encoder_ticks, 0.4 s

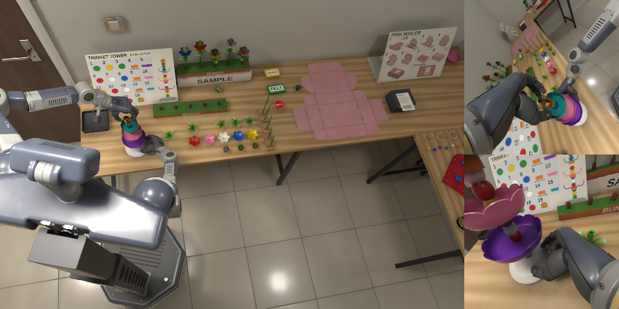R joints -2 16 -15 41 90 -30 -40, 504 29 35, -5 77 -64, 100 7 0, 31, tips 15 15 124, 15 79 125, 7 44 74, -10 40 66, -21 39 60. L joints 37 92 -109 88 110 -37 -29, 500 67 302, 0 1 -100, -36 93 1, 39, tips 16 -19 125, 23 -73 125, 6 -74 125, -10 -40 65, -21 -39 58. Torso joints 724. Base. Camera -198 -405 1685, 41 -1 -91, 17 -98 8
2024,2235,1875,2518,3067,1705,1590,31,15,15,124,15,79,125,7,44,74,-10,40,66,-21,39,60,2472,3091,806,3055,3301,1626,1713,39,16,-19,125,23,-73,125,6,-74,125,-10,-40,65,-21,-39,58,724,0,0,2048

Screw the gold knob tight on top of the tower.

2020,2234,1876,2511,3073,1709,1577,16,5,22,123,15,75,125,7,44,74,-10,40,66,-21,39,59,2406,3246,641,3156,3019,1815,2335,39,16,-20,124,23,-73,125,6,-74,125,-10,-40,66,-21,-39,60,722,0,0,2048
